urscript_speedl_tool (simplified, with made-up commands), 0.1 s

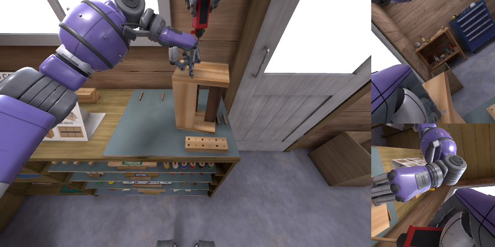R 48 55 492, -18 74 65, -97 -3 -24, 36, tips 8 19 124, 20 68 125, 4 71 124, -13 73 121. L 17 199 401, 28 96 1, -96 28 0, 0, tips 21 -44 80, 17 -47 124, 6 -43 75, -10 -41 66. Base. Head 1 49. Camera 501, 0 75 66, 100 0 0

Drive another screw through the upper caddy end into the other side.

right: speedl(in_tool([0.000, 0.000, 0.000, 0.00, 0.00, 0.00]), a=5)
right: rq_move(199)
right: set_thumb([0.000, 0.000, 0.000])
right: set_index([0.000, 0.000, 0.000])
right: set_middle([0.000, 0.000, 0.000])
right: set_ring([0.000, 0.000, 0.000])
left: speedl(in_tool([0.000, 0.000, 0.000, 0.00, 0.00, 0.00]), a=5)
left: rq_move(255)
left: set_thumb([0.000, 0.000, 0.000])
left: set_index([0.000, 0.000, 0.000])
left: set_middle([0.000, 0.000, 0.000])
left: set_ring([0.000, 0.000, 0.000])
set_base([0.000, 0.000, 0.00])
set_head([0.00, 0.00])
